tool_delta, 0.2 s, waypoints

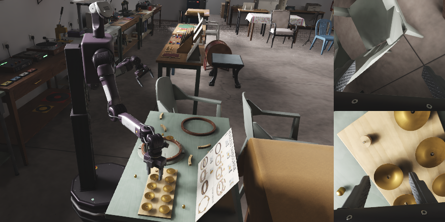R -31 931 1101, 0 100 0, 83 0 -55, 63. L -133 778 2084, 42 88 22, -69 47 -55, 110. Base. Camera 973, 2 45 89, 100 -3 0

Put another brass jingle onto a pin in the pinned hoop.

R500500504500500500500 L500500500
